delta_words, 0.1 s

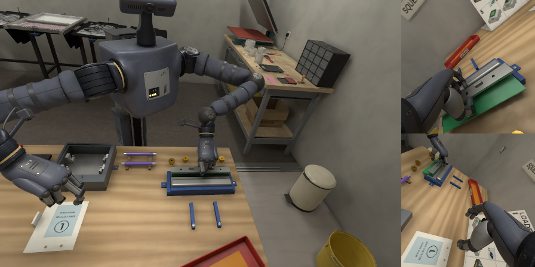R -282 470 295, 0 100 0, 100 0 -8, 62, tips 15 8 125, 24 86 125, 6 86 125, -10 40 66, -22 39 60. L 82 615 542, 0 99 -15, -11 15 98, 13, tips 17 -27 107, 17 -66 108, 7 -45 63, -10 -43 56, -22 -42 51. Base. Camera 670, 8 61 78, 99 -13 0

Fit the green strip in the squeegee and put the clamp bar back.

R right 0 open 1t500500500i500500500m500500500r500500500l500500500 L up 1 tipaway 0 close 13t500488494i502511494m500500500r500500500l501501501 B500500500
